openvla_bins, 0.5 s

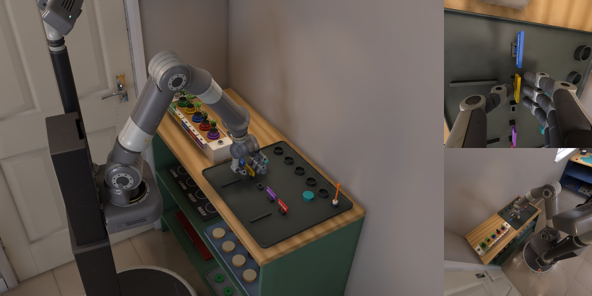R 112 80 1903, 23 68 70, 83 -51 22, 19, tips 0 -22 176, 30 20 178, 0 20 178, -30 20 178. Base. Camera 1309, 0 -78 -62

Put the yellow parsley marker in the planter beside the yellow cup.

128 128 128 128 128 128 14 128 131 128 128 123 129 128 123 128 128 124 128 128 128 128
